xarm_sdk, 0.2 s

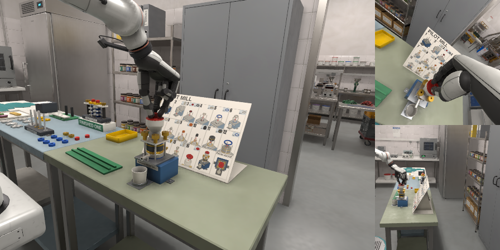R 519 -144 234, 0 0 -100, 100 1 0, 6, tips 22 52 176, 33 78 178, 9 81 177, -14 61 80, -31 59 73. Base. Camera 3 -631 371, 80 55 -25, 57 -82 5
arm.set_servo_cartesian([518.8, -143.6, 234.0, 179.7, -0.1, 90.8])
arm.set_gripper_position(38)
arm.move_thumb(21.9, 52.4, 176.3)
arm.move_index(33.4, 78.1, 178.0)
arm.move_middle(8.7, 81.4, 177.2)
arm.move_ring(-14.2, 61.2, 79.6)
arm.move_little(-31.0, 59.0, 72.5)
base.move(0.0, 0.0, 0.0)

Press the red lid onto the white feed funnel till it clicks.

arm.set_servo_cartesian([519.5, -143.6, 236.4, 179.6, 0.0, 90.7])
arm.set_gripper_position(0)
arm.move_thumb(23.7, 69.9, 170.6)
arm.move_index(31.6, 70.2, 175.4)
arm.move_middle(8.0, 73.3, 173.4)
arm.move_ring(-14.4, 61.7, 79.3)
arm.move_little(-30.3, 58.7, 72.5)
